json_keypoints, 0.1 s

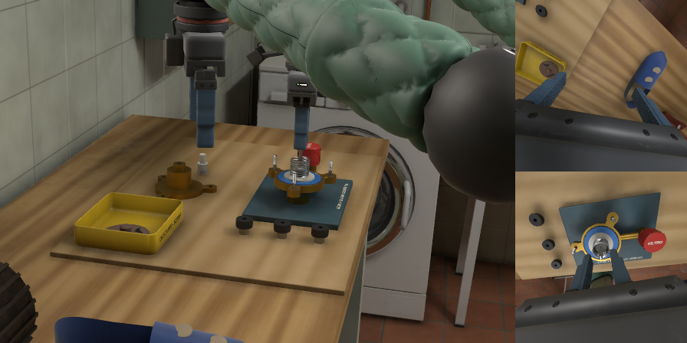R 571 -359 132, 0 0 -100, -26 -97 0, 30. L 765 -57 247, 0 0 -100, 0 100 0, 110. Camera 854 987 553, -15 -93 -33, -99 14 4
{"right": {"points": [571.7, -358.9, 251.7, 577.7, -335.1, 131.7, 565.0, -383.1, 131.8]}, "left": {"points": [764.9, -57.7, 367.4, 764.6, 7.7, 247.6, 764.6, -122.3, 247.2]}}

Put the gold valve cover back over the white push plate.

{"right": {"points": [582.5, -361.1, 278.2, 592.2, -322.7, 158.1, 571.9, -399.7, 158.3]}, "left": {"points": [764.4, -57.3, 367.7, 764.1, 8.1, 247.9, 764.1, -121.9, 247.5]}}
